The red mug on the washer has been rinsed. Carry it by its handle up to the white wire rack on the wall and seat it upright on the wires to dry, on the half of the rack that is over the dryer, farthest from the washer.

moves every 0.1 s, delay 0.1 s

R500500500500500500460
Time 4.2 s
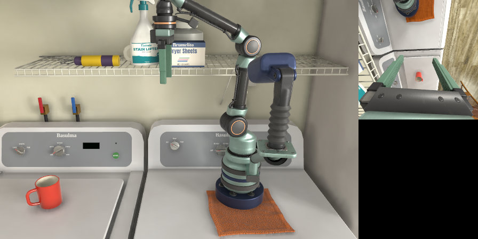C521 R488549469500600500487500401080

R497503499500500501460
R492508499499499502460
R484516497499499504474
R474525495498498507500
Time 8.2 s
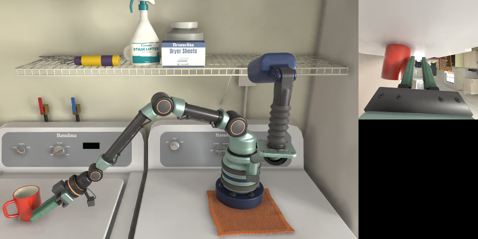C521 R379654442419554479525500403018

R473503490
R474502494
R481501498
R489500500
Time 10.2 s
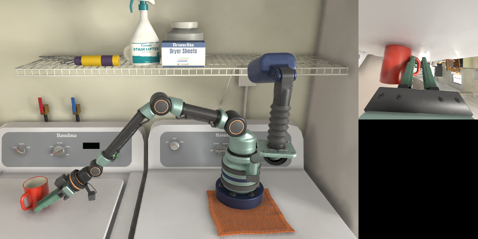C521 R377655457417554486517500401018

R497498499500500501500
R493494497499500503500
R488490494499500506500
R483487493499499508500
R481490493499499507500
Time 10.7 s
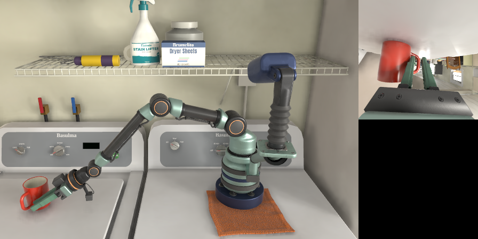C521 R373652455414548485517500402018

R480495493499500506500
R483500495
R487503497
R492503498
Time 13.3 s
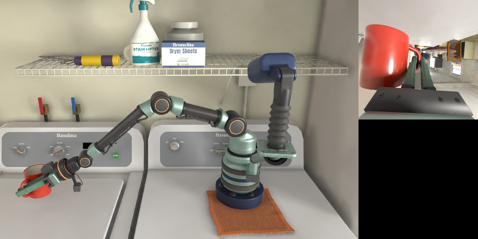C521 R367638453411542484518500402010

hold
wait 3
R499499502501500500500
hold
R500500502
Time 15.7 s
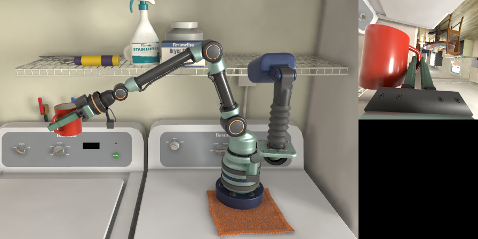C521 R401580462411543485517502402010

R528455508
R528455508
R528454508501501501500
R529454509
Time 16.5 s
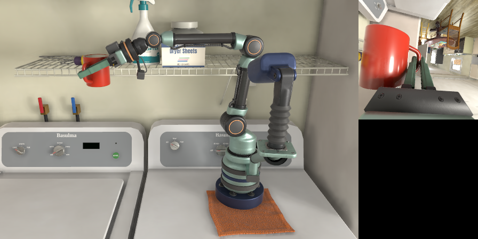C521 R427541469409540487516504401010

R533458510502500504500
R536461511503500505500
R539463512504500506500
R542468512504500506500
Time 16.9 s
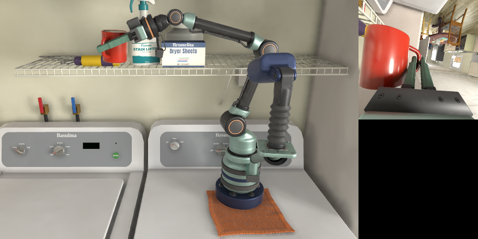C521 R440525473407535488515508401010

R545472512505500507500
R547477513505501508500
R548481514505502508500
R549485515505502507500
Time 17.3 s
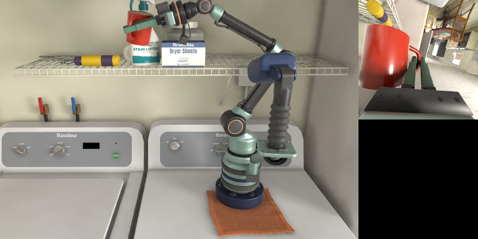C521 R460513478404526491514515402010

R550488516505504506500
R550491518504505504500
R550494519503507503500
R550497520502509502500
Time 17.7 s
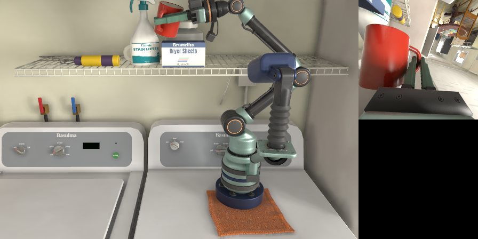C521 R482508485401517497507522403010

R550500520500511499500
R550503520497513497500
R548505520496516496500
R541506517495517495500
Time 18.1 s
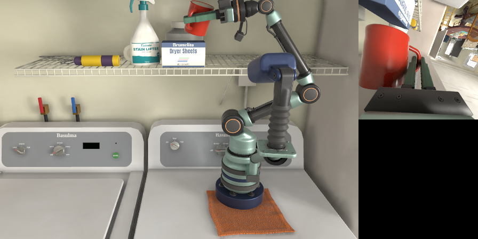C521 R504508493402517513491521403010

R534506515494517495500
R527507514494517495500
R521508513495517496500
R516508514495517496500
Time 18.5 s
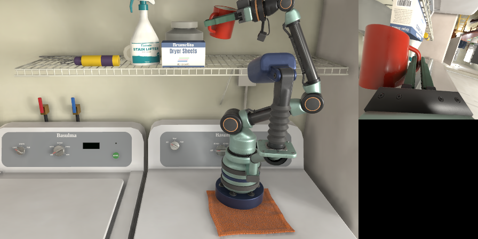C521 R521512501411526538464513407010

R513507515494517496500
R509508516494517496500
R507509518495517497500
R506509521495518497500
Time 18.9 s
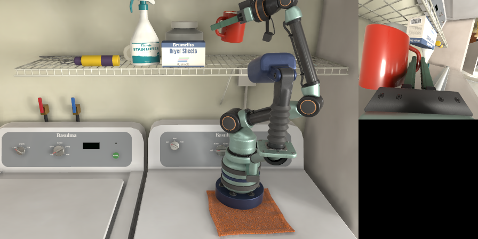C521 R526515507425534557442507419010

R506510523495518498500
R505512526496518498500
R505513529497517498500
R507516532498517499500
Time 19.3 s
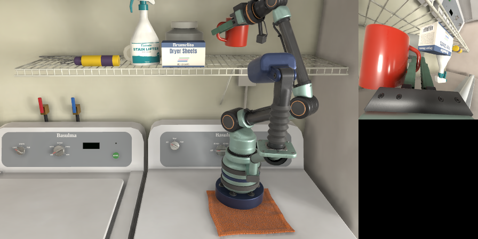C521 R528520518444541572422503437010

R509518533499517500500
R509519530500514500500
R508518525500511499500
R506514516500507499500
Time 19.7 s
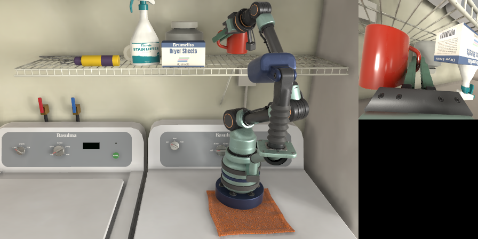C521 R531527530460542581411502455010

R503510507
R501505502
hold
R501500500
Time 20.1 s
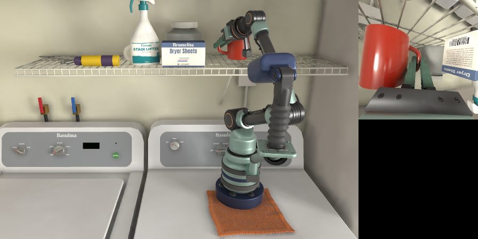C521 R533532535465542584408503460010

hold
R500500500
R500501500
R499504500
R499505500
R499505500
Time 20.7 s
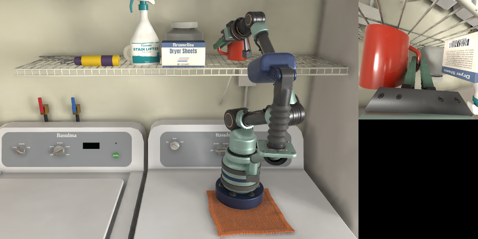C521 R532534535465542584408502460010

R499505500500499499500
R499504499
R499504499
R500504500
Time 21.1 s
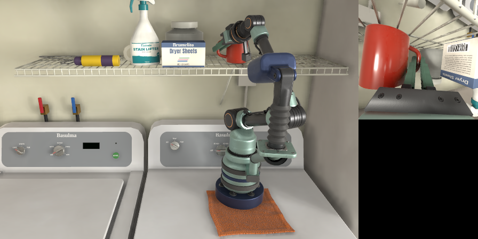C521 R532536535464542583409503459010

R500499500
hold
hold
hold
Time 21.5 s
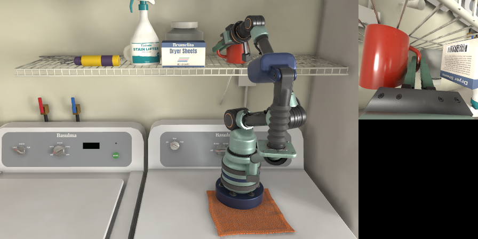C521 R532536535464542583409503459010

hold
hold
R500500500500500500510
R500500500500500500504
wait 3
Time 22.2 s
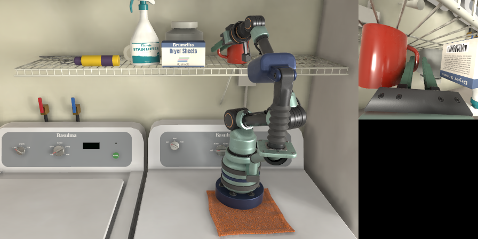C521 R532536535464542583409502459014

hold
hold
R501500498
R502498496
R505495491
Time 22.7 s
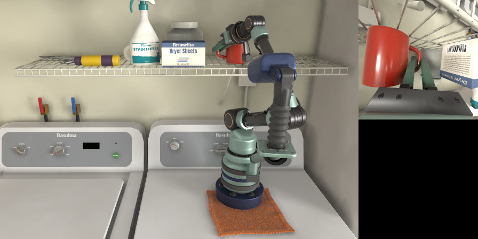C521 R532536534464542583409503459014

R507493485
R510491478
R512489473
R514490468
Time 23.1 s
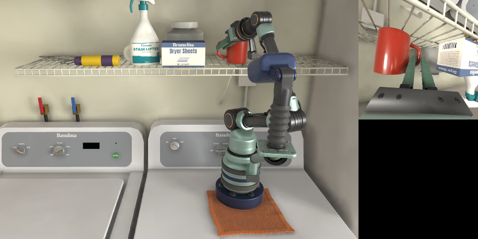C521 R535532526464542583409503459014

R515493465
R514495468
R512497474
R508499482
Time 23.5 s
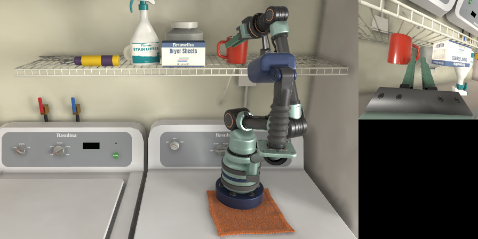C521 R542529510464542583409503459014

R505500489
R503500494
hold
hold
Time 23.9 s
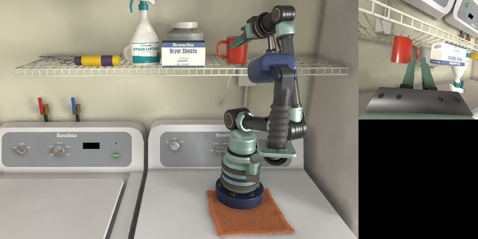C521 R544529507464542583409503459014

R500500501500500500540
R500500501500500500540
R500500500500500500540
R500500500500500500540
R500500500500500500533
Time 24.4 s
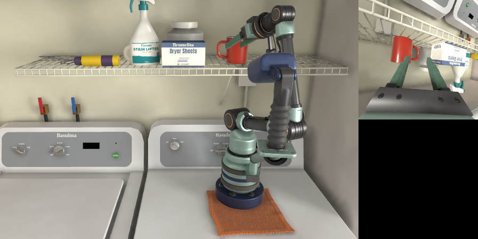C521 R544529507464542583409503459055

hold
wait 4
R500500499
hold
hold
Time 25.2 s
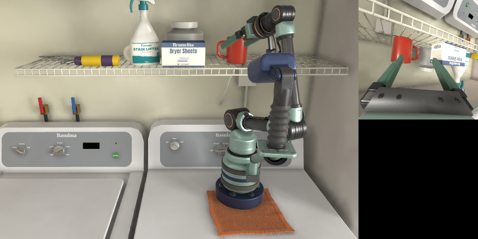C521 R544529507464542583409503459080

hold
hold
hold
hold
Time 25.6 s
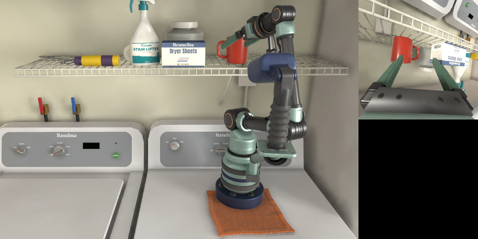C521 R544529507464542583409503459080

hold
hold
hold
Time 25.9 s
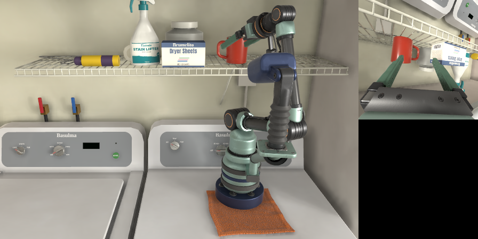C521 R544529507464542583409503459080

hold
hold
hold
hold
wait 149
done
